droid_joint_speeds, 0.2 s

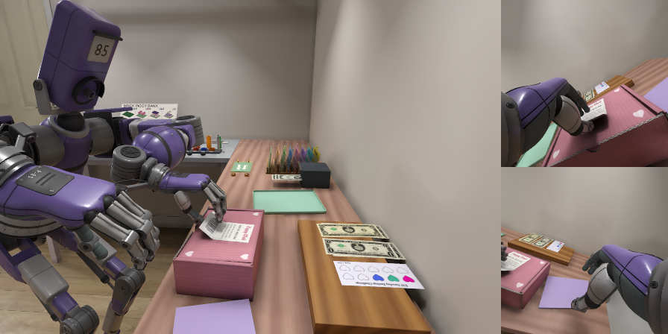R joints 141 68 -88 85 102 -52 11, 645 -321 971, 19 32 -93, 96 16 25, 64, tips 15 8 125, 21 86 125, 4 87 126, -13 87 122. L joints 132 3 -96 92 29 -101 104, 631 -70 886, 49 12 -87, -82 -26 -50, 18, tips 15 -28 125, 21 -62 126, 4 -62 125, -12 -62 122. Torso joints 242. Base. Camera 909 -542 1170, -35 89 -29, 93 37 0

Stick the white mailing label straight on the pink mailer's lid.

[-0.01, 0.00, 0.00, 0.00, 0.00, 0.01, 0.00, 0.34, 0.000, 0.000, 0.000, 0.000, 0.000, 0.000, 0.000, 0.000, 0.000, 0.000, 0.000, 0.000, 0.04, 0.06, 0.17, -0.14, 0.45, 0.22, -0.25, 0.82, -0.003, -0.005, 0.000, 0.000, 0.000, 0.000, 0.000, 0.000, 0.000, 0.000, 0.000, 0.000, 0.003, 0.000, 0.000, 0.00]
